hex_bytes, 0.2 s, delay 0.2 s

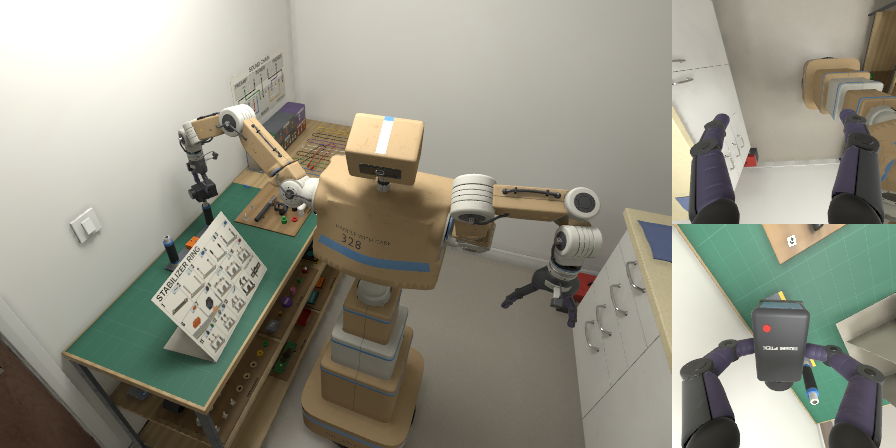R -519 928 1303, 0 100 0, 65 0 -76, 46, tips 0 -36 134, 0 27 128. L 495 780 592, 0 100 0, -93 0 37, 126, tips 0 75 146, 0 -74 147. Base. Camera 1164, 1 65 76, 100 -1 0

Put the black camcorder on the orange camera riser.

81F7FE7F9800800800C0C8008008008008008007E17F27FF8008008000008008008008008008008347E0814
